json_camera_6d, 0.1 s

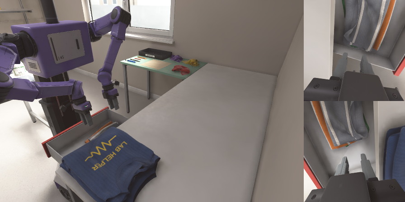R -353 120 938, 19 91 37, 79 8 -61, 33. L -238 39 1078, 19 91 37, -79 -8 61, 34. Base. Camera 1416, 0 -86 -50
{"right": {"position": [-0.353, 0.120, 0.938], "rotation": [0.580, -0.410, 0.704, 0.791, 0.078, -0.606], "gripper": 0.033}, "left": {"position": [-0.238, 0.039, 1.078], "rotation": [-0.584, 0.411, -0.701, -0.788, -0.079, 0.610], "gripper": 0.034}, "base": [0.000, 0.000, 0.000]}

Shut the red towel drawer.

{"right": {"position": [-0.351, 0.121, 0.941], "rotation": [0.580, -0.410, 0.704, 0.791, 0.078, -0.607], "gripper": 0.033}, "left": {"position": [-0.234, 0.036, 1.080], "rotation": [-0.584, 0.411, -0.700, -0.788, -0.079, 0.610], "gripper": 0.034}, "base": [0.000, 0.000, 0.000]}
